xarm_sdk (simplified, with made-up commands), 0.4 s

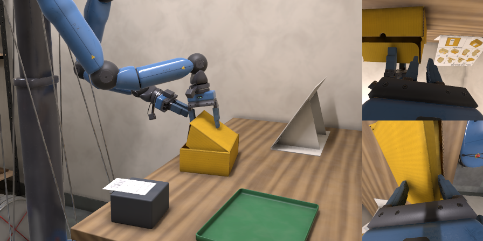R 551 26 131, 17 -1 -99, -99 3 -17, 76. L 454 137 154, 93 -12 -35, 18 97 15, 24. Base. Camera 793 -1267 454, -24 94 -23, 97 25 1
right.set_servo_cartesian([550.6, 26.3, 130.7, -170.3, -0.1, -91.7])
right.set_gripper_position(692)
left.set_servo_cartesian([454.3, 136.9, 153.5, 157.0, 67.5, 148.1])
left.set_gripper_position(217)
base.move(0.0, 0.0, 0.0)

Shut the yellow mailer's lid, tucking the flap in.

right.set_servo_cartesian([544.9, 26.4, 112.0, -162.0, 0.0, -91.7])
right.set_gripper_position(687)
left.set_servo_cartesian([449.1, 134.7, 161.7, 149.2, 56.6, 132.2])
base.move(-0.2, 0.0, 0.0)
